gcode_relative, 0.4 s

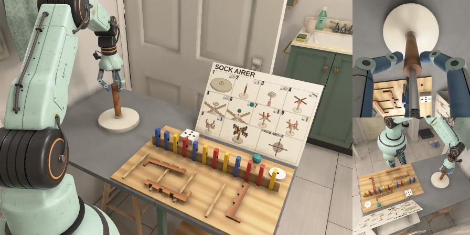R 621 39 992, 1 -1 -100, 47 -88 2, 32, tips 0 -23 146, 21 12 146, -21 12 147. Base. Camera -402 -337 1540, 83 10 -55, 12 -99 0

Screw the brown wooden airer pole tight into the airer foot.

G91 G1 X-0.7 Y-1.3 Z-0.2 A-0.1 B0.5 C51.0 S33.9
M100 (thumb) 0.0 -1.0 0.0
M100 (index) 0.9 0.4 0.1
